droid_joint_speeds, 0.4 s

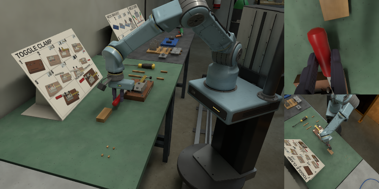R joints -26 53 -48 97 37 62 68, 611 -20 893, 5 7 -100, 78 -63 0, 21. Torso joints 523. Base. Camera 823 767 1363, -34 -80 -49, -92 39 1

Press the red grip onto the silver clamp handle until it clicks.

[0.02, -0.02, 0.01, 0.06, 0.02, -0.04, -0.05, 1.00, 0.000, 0.000, 0.000, 0.000]
